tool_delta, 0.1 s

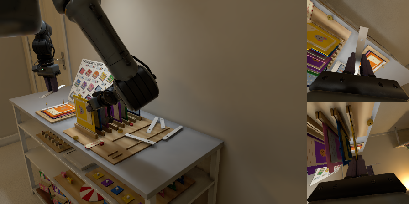R -290 402 1039, -65 50 58, -66 0 -75, 6. L -493 343 1152, 4 99 10, -94 0 34, 19. Base. Camera 555, 0 34 94, 100 1 0

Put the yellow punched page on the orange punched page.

R479500482500500500494 L500500500500500500497
